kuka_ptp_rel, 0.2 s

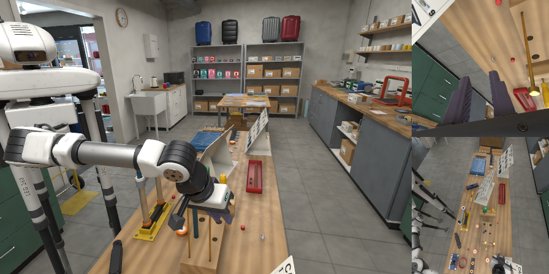R joints 6 114 -109 59 -37 67 103, 829 362 305, -3 50 -87, -86 -45 -23, 24. Torso joints 682. Base. Camera 1182 107 685, -80 48 -35, 53 85 -3

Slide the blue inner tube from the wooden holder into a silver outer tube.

PTP_REL {A1 1.55, A2 -0.90, A3 4.24, A4 2.63, A5 -4.88, A6 0.01, A7 -3.14}
